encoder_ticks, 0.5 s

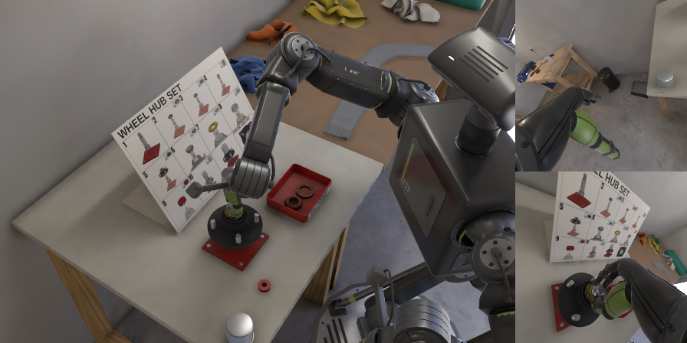R joints 118 7 -115 85 -76 107 -29, 477 -91 146, -1 -1 -100, 8 -100 0, 32, tips 13 22 124, 23 70 125, 3 69 125, -10 41 58, -22 41 53. L joints 51 73 -11 122 77 -101 34, 400 361 224, 0 0 -100, -100 0 0, 96, tips 15 12 123, 21 -106 124, 4 -106 125, -13 -107 122, -28 -104 102. Torso joints 337. Base. Camera 539 612 989, -11 -68 -72, -99 16 0
3385,2133,736,3011,1179,3266,1723,32,13,22,124,23,70,125,3,69,125,-10,41,58,-22,41,53,2626,2876,1921,3435,2928,894,2439,96,15,12,123,21,-106,124,4,-106,125,-13,-107,122,-28,-104,102,337,0,0,2048

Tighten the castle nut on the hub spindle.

3385,2133,737,3011,1179,3265,1722,46,15,17,124,23,78,125,5,77,125,-10,41,65,-21,39,59,2625,2876,1921,3435,2928,894,2439,96,15,12,123,21,-106,124,4,-106,125,-13,-107,122,-28,-104,102,337,0,0,2048
